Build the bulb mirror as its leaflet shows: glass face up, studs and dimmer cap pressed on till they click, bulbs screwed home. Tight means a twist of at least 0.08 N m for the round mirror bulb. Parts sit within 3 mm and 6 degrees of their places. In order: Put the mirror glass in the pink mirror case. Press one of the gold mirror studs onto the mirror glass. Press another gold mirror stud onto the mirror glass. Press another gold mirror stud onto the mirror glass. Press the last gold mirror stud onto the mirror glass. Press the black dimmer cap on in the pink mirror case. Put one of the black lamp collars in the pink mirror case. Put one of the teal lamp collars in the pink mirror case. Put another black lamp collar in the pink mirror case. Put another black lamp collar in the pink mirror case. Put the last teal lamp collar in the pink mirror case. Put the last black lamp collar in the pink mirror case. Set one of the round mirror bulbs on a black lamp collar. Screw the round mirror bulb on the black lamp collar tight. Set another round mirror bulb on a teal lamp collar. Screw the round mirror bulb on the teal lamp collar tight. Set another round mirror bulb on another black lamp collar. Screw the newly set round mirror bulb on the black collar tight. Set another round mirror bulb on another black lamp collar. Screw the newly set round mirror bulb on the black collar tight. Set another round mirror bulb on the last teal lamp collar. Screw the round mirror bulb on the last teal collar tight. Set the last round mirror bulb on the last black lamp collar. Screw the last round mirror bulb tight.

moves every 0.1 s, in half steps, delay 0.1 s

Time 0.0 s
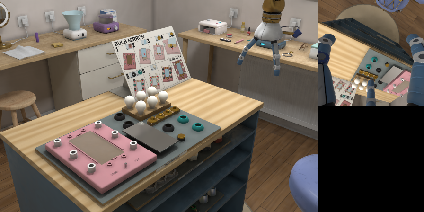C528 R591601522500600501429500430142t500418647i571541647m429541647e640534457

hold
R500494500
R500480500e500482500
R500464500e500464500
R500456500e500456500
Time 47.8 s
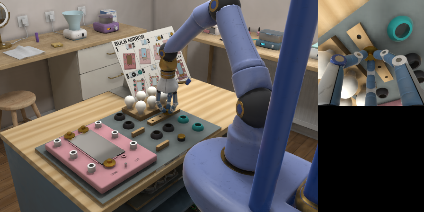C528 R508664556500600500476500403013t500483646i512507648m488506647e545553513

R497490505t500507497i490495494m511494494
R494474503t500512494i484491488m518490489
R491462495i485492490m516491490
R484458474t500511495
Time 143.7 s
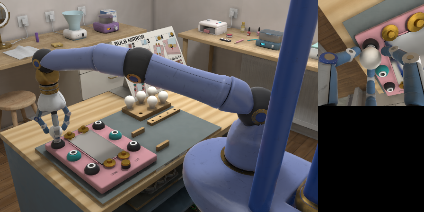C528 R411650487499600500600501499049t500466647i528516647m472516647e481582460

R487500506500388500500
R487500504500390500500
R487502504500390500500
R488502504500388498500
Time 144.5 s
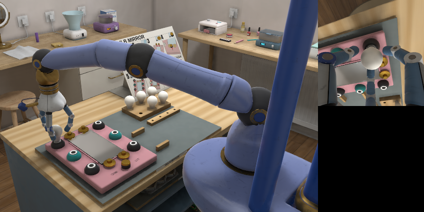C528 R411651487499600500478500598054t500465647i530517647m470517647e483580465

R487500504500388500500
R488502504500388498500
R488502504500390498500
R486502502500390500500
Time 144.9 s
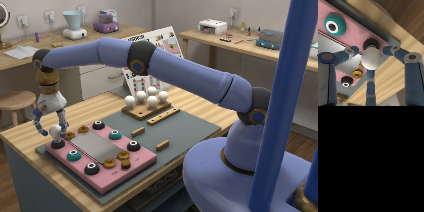C528 R411650488500600500418500557054t500465647i530517647m470517647e484580467

R487502504500388500500
R488502504500388498500
R488502504500388498500
R487502504500390500500
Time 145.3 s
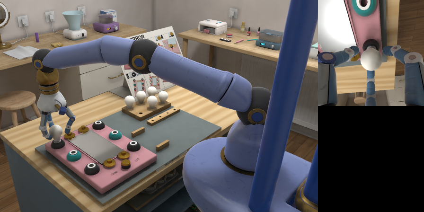C528 R411650488500600500403500475054t500465647i530517647m470517647e484579470

R487502504500390500500
R488500504500388498500
R488500502500388498500
R487502504498390500500
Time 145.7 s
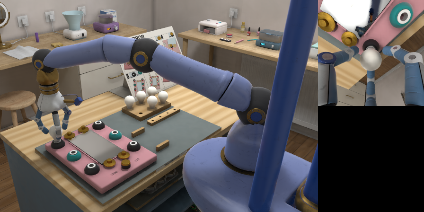C528 R411650488500600500464500407054t500465647i530517647m470517647e485579473

R487502504498390500500
R487502504500388500500
R487502504500388500500
R486502502500388500500
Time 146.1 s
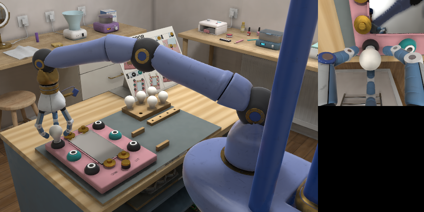C528 R411650488500600500537500407054t500465647i530517647m470517647e486580475

R487500504500394500500
R488500504500414500500
R487500504500438500500
R487500504498448500500
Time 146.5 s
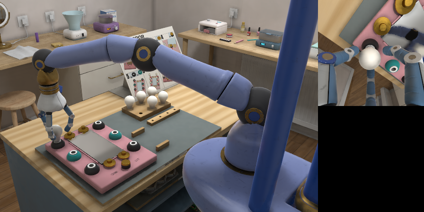C528 R412650488500600500589500454054t500465647i530517647m470517647e486581478

R486502502498450500500e526446512
R488502502500464500500e529454528
Re528452524
hold
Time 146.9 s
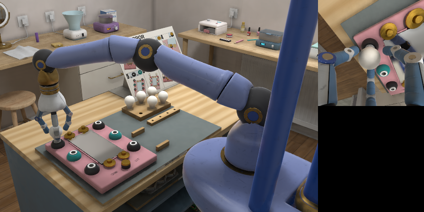C528 R412650488500600500599500483054t500465647i530517647m470517647e487582481

hold
R487502504
hold
Rt500504500i497498500m503499500
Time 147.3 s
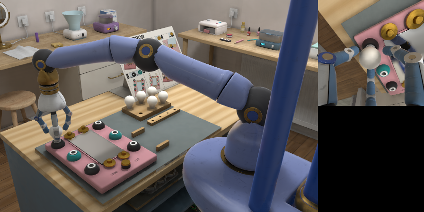C528 R412650488500600500599500483054t500465647i530517647m470517647e487582481

R487500504500502500500t500506500i496497500m505498500
R487500504498504500500i496497500e521440494
R487500504498504500500t500506500i496498500m505497500
Rt500500499i495498500m505497500
Rt500500499i495498500m505497500
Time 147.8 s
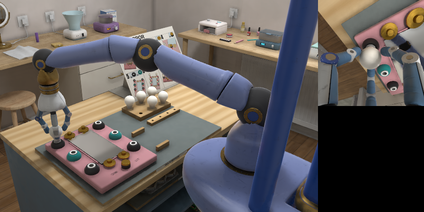C528 R411650488499600500598501481044t500469647i526515647m474515647e487582480

R487502504500510500500i499500500m505497500
R487502504500552500500t500507499i496497498m505498498
R487502504500594500500t500512497i489494495m511494495
R487502504500610498500t500516495i483490492m516490491
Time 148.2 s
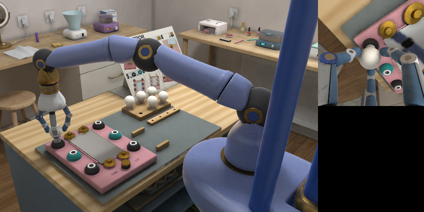C528 R411650488499600500593501464041t500469647i525514647m477514647e487581480

R487502504500614498500m516489492
R488502504500614500500
R489502506500614500500
R489502506500614498500
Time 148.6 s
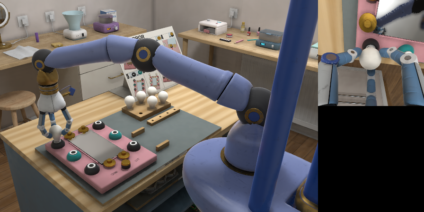C528 R411651487499600500524500403039t500471647i523514646m477513647e486580477

R489502506500614498500
R489502506500614500500
R491502506500614500500
R491502506500614498500
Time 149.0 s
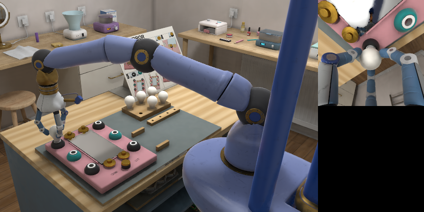C528 R411651488499600500441500419039t500472646i522514646m477514647e486580474

R491502506500612498500
R490502504500612500500
R490502504500614500500
R490502504498614498500i486488493m516488492
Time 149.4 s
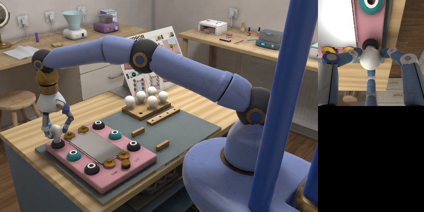C528 R411651488499600501402499482039t500472646i522515646m477514647e485580472

R490502504498614498500
R490502504500614500500
R490502504502614500500t500512496m516487492
R490502502500614498500
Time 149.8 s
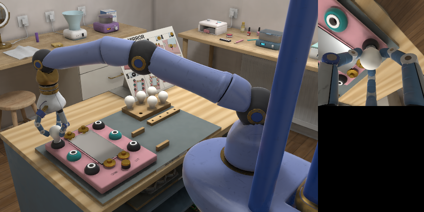C528 R411651488499600500423499563039t500472646i523515646m478515646e484580470

R488502502500614498500
R488502502500612500500
R488502502500612500500
R488502502500614500500
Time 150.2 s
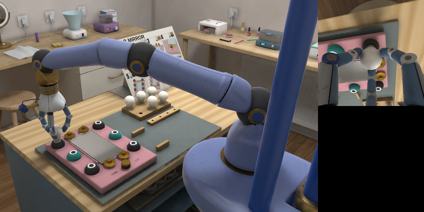C528 R411651488500600500498500600039t500472647i524514646m478515646e483580467

R488502502500614500500i483490493
R486502502500614500500
R486502502500610500500
R486500502502596500500
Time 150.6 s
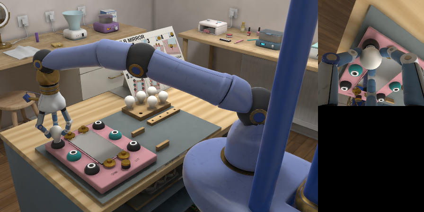C528 R411651488499600500582501558039t500472647i524514646m478514646e483581464

R486500502502584498500m514487492
R487502504500578500500
R487502504500572500500
R487500504500560500500i481493492m512484492
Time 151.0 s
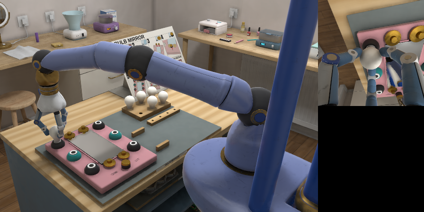C528 R411651487499600500600501505039t500472647i525512646m480516646e482581463

R487502504500482500500i479497492m509481492
Ri479501493m508478492
hold
Ri484498494m513481492
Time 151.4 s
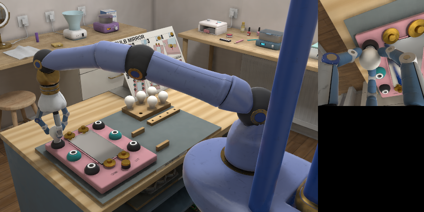C528 R411651488499600500600501499038t500471647i522511646m477516646e482581463

hold
Rt500509497i490498496m511490495
Rt500502499i498499499m502497499
R486500498t500499500i501500500m499500500
Rt500498500i501501500m498500500
Rt500498500i501501500m498500500
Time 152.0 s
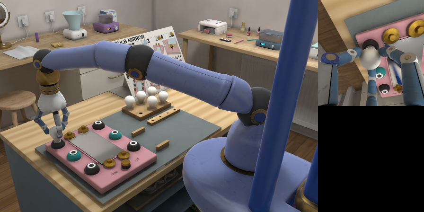C528 R411651488499600500600501499042t500470647i525512646m476517646e482581463

R488502502t500497500i500501500m497501500
R488496504t500494500i505505500m494503500
R487476504500500498500t500494500i507507500m493503500
R490460512500494498500m494502500
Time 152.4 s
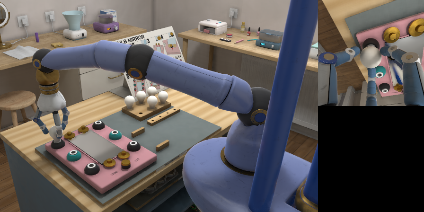C528 R411648487499600500600501500053t500464647i529516647m471519647e482580463

R507458533500474498500i504503500m497500500
R527464556500450498500i501501500
R543478576500426498500
R550490585500410498500
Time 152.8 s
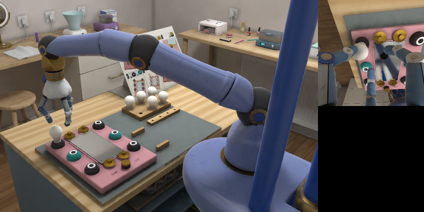C528 R417641495500600500596500527059t500462647i533519647m468519647e485575466

R550498583500404498500
R549500579500400500500
R547500575498398500500
R544500574498400498500
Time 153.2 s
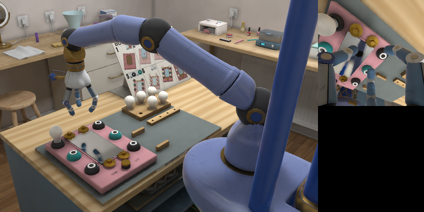C528 R430640513500600500553500585059t500462647i533519647m468519647e492566474

R542502572500400498500
R542500570500400500500
R544500570498400500500
R542500572498400500500
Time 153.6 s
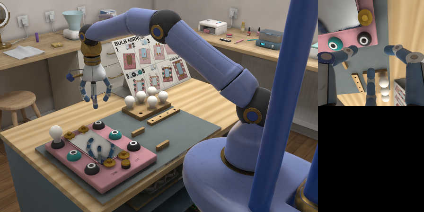C528 R441640527500600500479500598059t500462647i533519647m468519647e499562484

R543502574500400498500
R544502574500400500500
R545504576498400500500
R547508579498400500500
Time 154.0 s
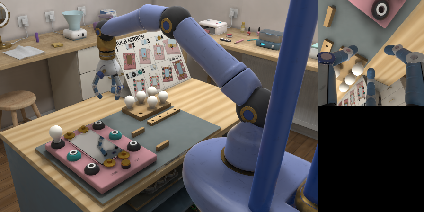C528 R454640544500600499412500548059t500462647i533519647m468519647e509562498

R548514583500404500500
R547522579500412500500
R537532567500428500500
R524540549500448500500
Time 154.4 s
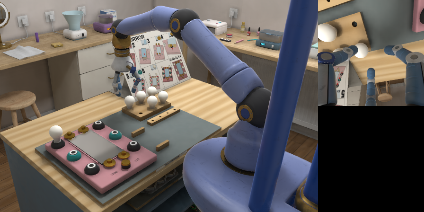C528 R464644558500600500400500490059t500462647i533519647m468519647e514566506

R509538531500468500500
R499532516500482500500
R496518511500492500500
hold
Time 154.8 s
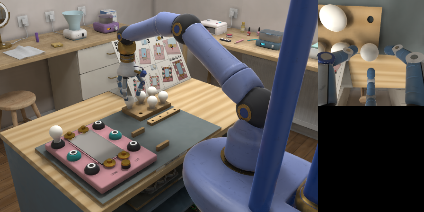C528 R467651563501600499405500468059t500462647i533519647m468519647e516570511

hold
R492520511t500502500i499499500m501499500
R492538513t500506500i496497500m504497500
R492532513
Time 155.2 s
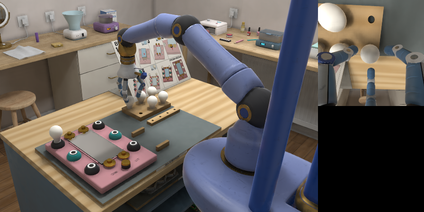C528 R467655563500600500405500468056t500464647i532518647m469518647e516573512

R493520509t500506500i496497500m504498500
Rt500506500i496498500m504498500
R493504509t500506500i496498500m504498500
Rt500506500i496498500m504498500
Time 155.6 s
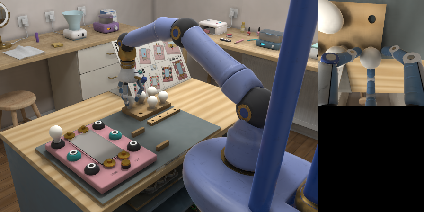C528 R467657564500600500405500468044t500472647i527515647m474515647e516574512

Rt500506500i496498500m504498500
Rt500500499i496498500m500499500
Rt500504498i496498498m504497498
R491494508t500507497i492495497m508495497
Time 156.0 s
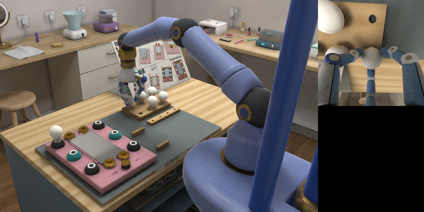C528 R468657564500600500405500468041t500473647i525515647m474515647e516574512

R491484508m509495497
R493474509
R493466507500498500500
R490458500500490500500
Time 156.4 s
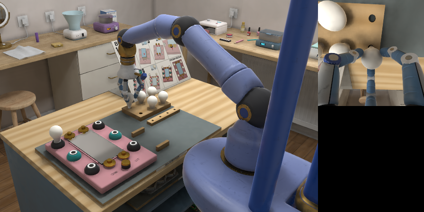C528 R467652564500600500405500468039t500475647i525514646m476514646e516571511

R484450488500480500500
R473456460500462500500
R462468431498446500500
R460480417498436498500
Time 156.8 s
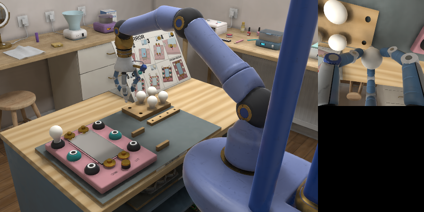C528 R464643556500600501415500448039t500475647i525514646m476514646e517565508

R458490416498430498500t500508497i491495496m509495496
R458496418498426500500t500509497i490494496m510494496
R458498420498426500500m511494496
R461500423498426500500
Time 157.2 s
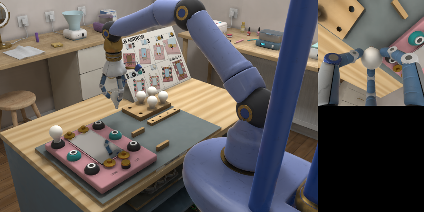C528 R455641534500600501460501408038t500475646i524514646m476514646e517556500

R461502425498426500500
R462500429498426500500
R464500429498426500500
R464502427498426500500
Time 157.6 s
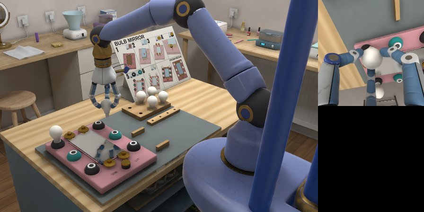C528 R448641517500600500516500401038t500475646i525514646m476514646e515553496

R461502425498426500500
R461502425498426500500
R461502423498426500500
R458500420498426500500
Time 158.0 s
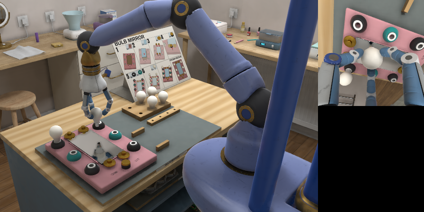C528 R442641502500600500562500421038t500475646i525514646m476514646e513554494

R458500416498426500500
R458504416498430500500
R458506418498438500500
R462508429498450500500
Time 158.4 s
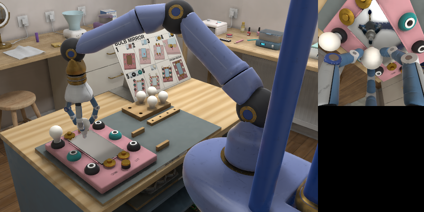C528 R434641483501600500594499465038t500475646i525514646m476514646e507556490

R470510442498462500500
R477514461498474502500
R484518478498486502500
R490514491498494500500
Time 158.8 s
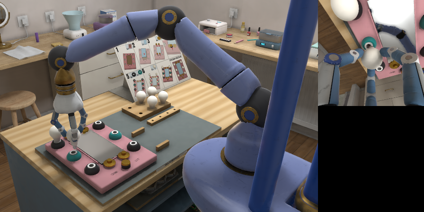C528 R430644471500600500600499491038t500475646i525514646m476514646e501560486

hold
R494502501i489494496m510493496
hold
hold
